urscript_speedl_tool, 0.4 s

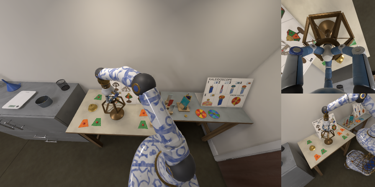R -234 598 461, 0 100 0, -92 0 -39, 20, tips 0 -20 132, 15 8 131, -14 9 131. Base. Camera 833, 0 75 66, 100 0 0

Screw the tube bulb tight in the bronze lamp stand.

speedl(in_tool([-0.007, -0.003, 0.000, -0.01, 0.01, 1.97]), a=5)
rq_move(246)
set_thumb([0.000, 0.000, 0.000])
set_index([0.000, 0.000, 0.000])
set_middle([0.000, 0.000, 0.000])
set_base([0.000, 0.000, 0.000])
